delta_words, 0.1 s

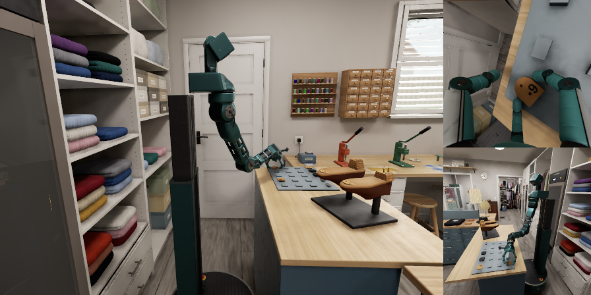R 381 476 1591, 18 83 53, -26 56 -79, 67, tips 0 -43 152, 34 20 152, -37 21 153. Base. Camera 1433, 0 21 98, 100 2 0

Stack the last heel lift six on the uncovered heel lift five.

R right 0 tipaway 0 close 23t500500500i494496500m513493499
